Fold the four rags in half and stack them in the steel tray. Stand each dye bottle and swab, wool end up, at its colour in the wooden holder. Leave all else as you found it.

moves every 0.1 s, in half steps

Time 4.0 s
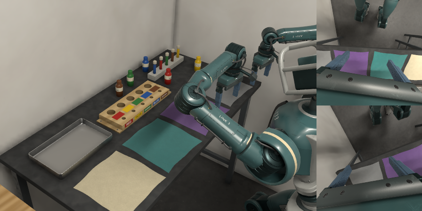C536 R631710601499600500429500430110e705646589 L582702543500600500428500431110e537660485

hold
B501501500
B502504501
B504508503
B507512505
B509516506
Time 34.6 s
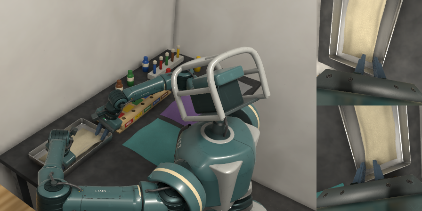C536 R452748540461592502424466555022e540693572 L421748497485592536577534445022e443687405

R518452487496500495500 L519452489496500495500e505470491
R519450489496500495505 L518450490496500495505
R522454492498500494500 L522452492495500494500
R526456494496502493504 L526456494496500493504
R530456496495502494500 L530458496495500494500
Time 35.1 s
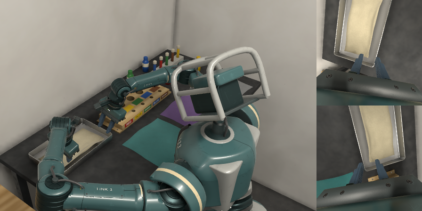C536 R458734537466594500422472556035e543686573 L428735495490594533578528444035e444680403

R534458497495500494504 L533458499495500494504
R538460502495500494500 L539458504495500494500
R542462504495500494504 L544462505495500494504
R545464507495500494500 L546464508496500493500
R546468508496500493500 L545468510496502493500
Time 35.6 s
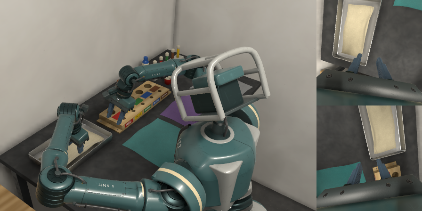C536 R469723538471595495421479558043e551682576 L439724495495596528580521443043e445674405

R538476508496500493500 L538476508496502495500
R528482505 L529482507497500497500
R515492503 L515492503
L503498500
hold
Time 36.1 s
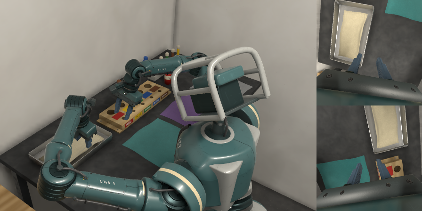C536 R476719539474596493420482558043e555680578 L445720497498596526580517442043e446672408

hold
R517500504499502498500 L515500506499500498500
R535500510497502497500 L533502512
R551500517497502497500 L549502519497502497500
R562502518497502497500 L559502521496502495500e504484530
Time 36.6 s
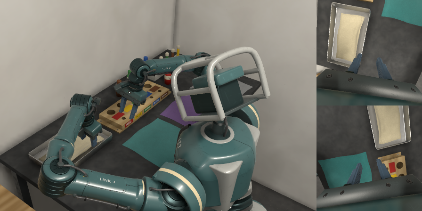C536 R483720541475597493421484559043e561681580 L451720499500597525580516442043e446671411

R571506519496502495500 L569504523496502495500e507482536
R576508523495502494500 L573506525498502494500e506488539
R576510523495502494500 L571510526498504494500
R570510522496502495500 L569512526496504495500
R568512522496502495500 L567512525496502495500
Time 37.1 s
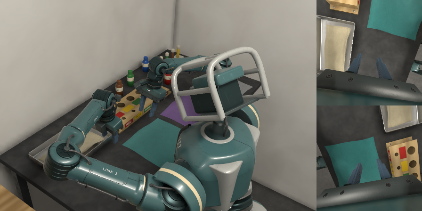C536 R503722547479597489422490561043e581685584 L470722506505597522579510439043e448668422

R568514522496502493500e568510500 L565514524498502494500
R565516521496502493500e561508496 L562516524498502494500
R559518521495502494500 L558518522496502495500
R556520521496500495500 L556520524496502495500
R555524522496500495500 L553524523498502494500
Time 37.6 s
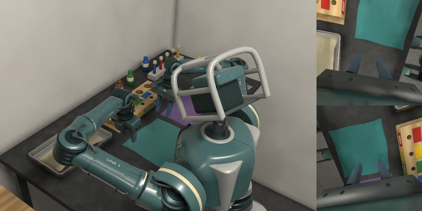C536 R520727554484598486422496563043e599689583 L487727513509598518578504438043e450668435

R552534522 L551534520
R548546520499500496500 L548546520497500497500
R541552518499500496500 L542552519
R534552516497500497500 L534552516499500498500e512516537
R527544511 L526542512499500498500e510512528
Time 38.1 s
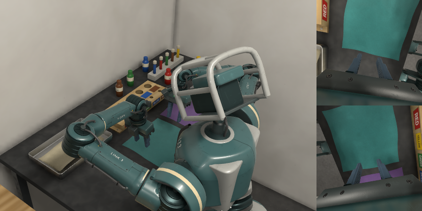C536 R532739559487598484422500563043e613693579 L499739518512598516578501437043e454672447

R520532509 L519532507
R509516505 L509518505
R501504502
hold
hold
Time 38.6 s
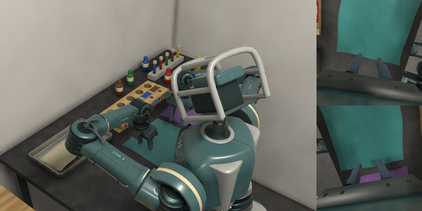C536 R535743560487598484422500563043e616694578 L502743520513598516578500437043e455674450

R501514502 L502512499
R503526503499500498500 L504526499
R504532502 L506534501502500499500
R504534502 L504534502
R504532502 L503532500
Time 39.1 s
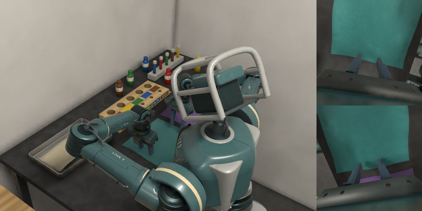C536 R536750561488598483422501563043e617695578 L503750520513598517578500437043e454677451

R503530503 L506530501
R501520502500498500500 L503520500
R500512500 L500512500
R500508500 L500508500
R500506500 L500506500
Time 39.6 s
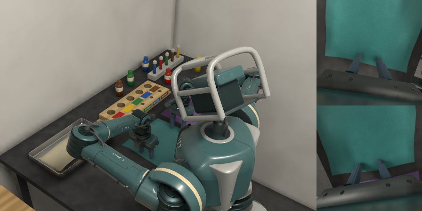C536 R536756561488598483422501562043e617696578 L503756520513598517578500437043e455680453

R500506500 L500506500
R500506500 L500506500
hold
R500506500
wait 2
R500506500500500500495 L500506500499498498495
hold
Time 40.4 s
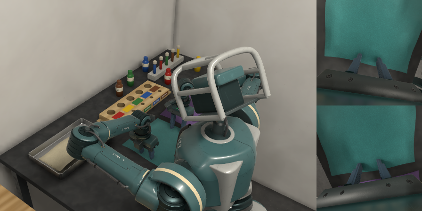C536 R536756561487598484422500562043e617696578 L503756520514598517578500438043e455681453

L500504500500500500500
R502506499
R502506499499500498494 L500506500500500500494
hold
hold
hold
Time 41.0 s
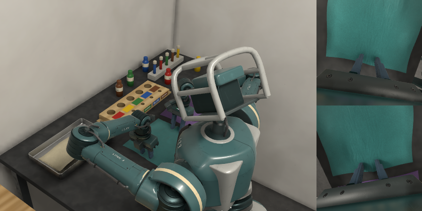C536 R536756561487598484422500562034e617696578 L504756520514598517578500438034e454681453

R502506499499500498495 L497506500498500501495
hold
hold
hold
R502506499499500498494 L500504500500500500494
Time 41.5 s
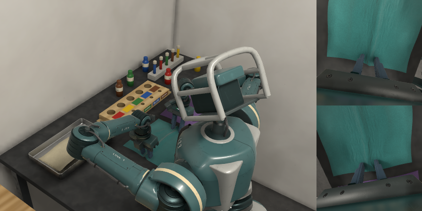C536 R536756561487598484422500562025e617696578 L503756520513598517578500438025e455680453

hold
hold
hold
R502506499499500498494 L499506498499500498494
hold
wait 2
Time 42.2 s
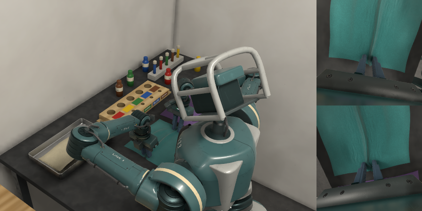C536 R536756561487598484422500562019e617696578 L503756520514598517578500438018e454681452

R503506497499500498495 L500506500498500501495
hold
hold
hold
R502506499499500498495 L500504500500500500495
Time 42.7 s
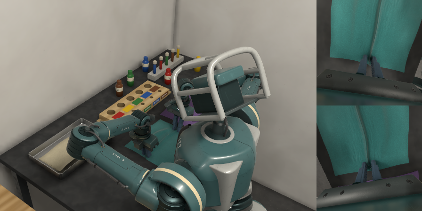C536 R536756561487598484422500562010e617696578 L503756520513598517578500438010e455681453

hold
hold
hold
R503506500500500500497 L499506498500500500497
hold
R503506500499500498500 L497506500500500500504
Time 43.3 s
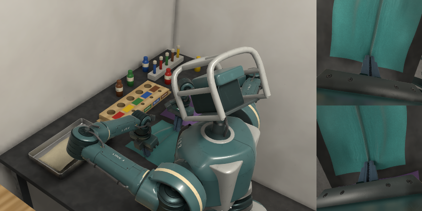C536 R536756561487598484422499562003e617696578 L504756520514598517578500438003e454681453

hold
L497506500498500501495
hold
hold
hold
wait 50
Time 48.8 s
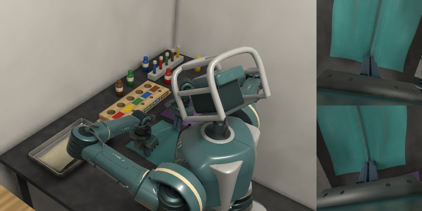C536 R536756561487598484422500562003e617696578 L504756520513598517578500437002e455681453

R503498500 L497498500
R503492500 L497490500
R500484500500500500495 L498482501
R500478500 L500478500
R500474500 L500476500
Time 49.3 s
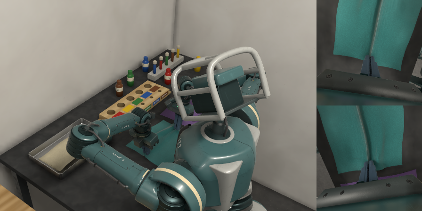C536 R536753561487598483422500562002e618696577 L503753520513598517578500437002e455679452

R501474502 L500472500
R498472501 L500470500
R498468501 L500470500
R498464501 L499466498500498500500
R500462500 L497460500e504474492
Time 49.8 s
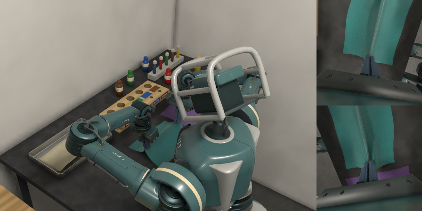C536 R536744561487598483422500562002e617695578 L503744520513598517578500438002e455675450

R499456498503500500500 L499456498
R497452500 L497452497501500502500
R496450498501500502500 L495450497
R495450497 L495450497501500502500
R495452497501500502500 L495452497
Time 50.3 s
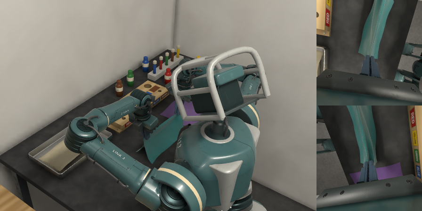C536 R535732561486598484422499562002e615693579 L503732519512598518578502438002e455668447

R492456496503500503500 L493456495500500503500
R489464493 L491464492501498502500
R485470492501500502500e484484506 L487468490503498503500
R477474485503498503500 L477474485503500503500
R468476480504498505500 L468476477503500503500
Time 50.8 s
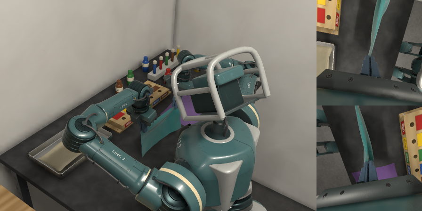C536 R531720558484598486421496562002e610689580 L499721517510598520579505439002e455663442

R459478472503498503500 L460476471503498503500
R450478469503500503500 L452478467501498504500
R445482468504500505500 L446482464501500504500
R441484466504498505500 L442484462503498503500
R438484463504498505500 L440486462504498505500e488500439
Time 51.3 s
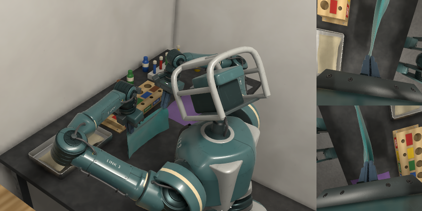C536 R517715549481597489421491560002e594684584 L486715507506597523579509440002e450663427

R439488465504500505500e433474501 L438488463
R440492469503500503500 L441490466501500504500
R440494472503498503500 L443494469502498506500
R444498476504498505500 L444498474502498506500
R448500481502500506500 L448498478
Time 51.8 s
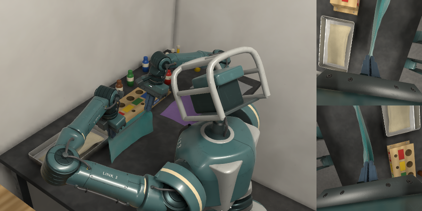C536 R501712540478597491420487559002e575679583 L470713498502597525579514441002e448666413

R446500485502500506500 L446498482502500506500
R441500489504500505500 L442500486504498507500
R438500492505500506500 L439500489504498505500
R438502494505498506500 L438500492504500505500
R438502500504498505500 L436500496502500506500
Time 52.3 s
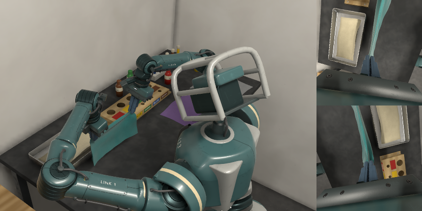C536 R485712537473596494421481558002e561677579 L454712494498596528579519442002e447669405

R436502501504500505500 L436500498502498506500
R436502504504500505500 L436500501504498505500
R435500507504500505500e459492479 L436500504504498505500e499502498
R436500511505500506500 L437500508502498506500
R440500516505500506500 L441500510502500506500
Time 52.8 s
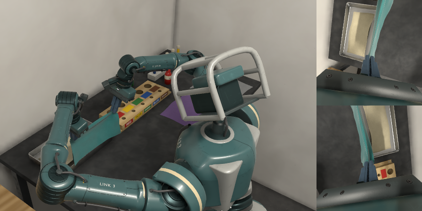C536 R467712537469595497422476557002e548676574 L436712495494595531579524443002e446671405

R444500518504498505500 L443502513504500505500
R446500519504498505500 L446500516504500505500
R447502524504500505500 L447498518502500506500
R448502528 L448500522502498506500
R449504529503500503500 L448502525
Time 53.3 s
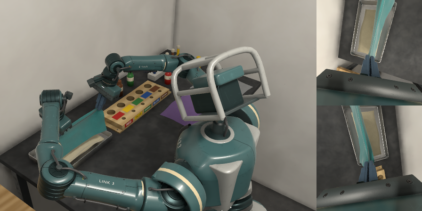C536 R451712542466594499422472556002e539677568 L421712500490594533578528444002e445673410

R452504530504500505500 L449502527503500503500
R455504530 L452504527504500505500
R457504530503500503500 L455504524
R459506529503500503500 L460504523501500504500
R463506528503502503500 L462504524501500504500
